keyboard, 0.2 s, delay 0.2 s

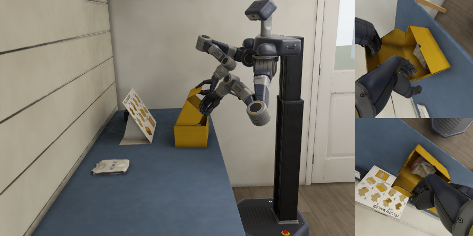R 103 422 2012, -97 17 16, 17 99 -2, 0, tips 15 40 123, 18 53 123, 4 54 124, -12 53 121, -27 53 108. L 138 527 1833, -59 77 -26, 20 -18 -96, 40, tips 15 -18 124, 21 -73 125, 4 -73 125, -12 -74 122, -28 -76 110. Base. Camera 728, -1 29 96, 100 4 0

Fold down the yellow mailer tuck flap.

R> d1 f3 j2 L> d4 r12 s23 i1 e2 l2 z9 thumb 0 2 0 index 0 -3 0 middle 0 -4 0 ring 0 -3 0 little 0 -3 0
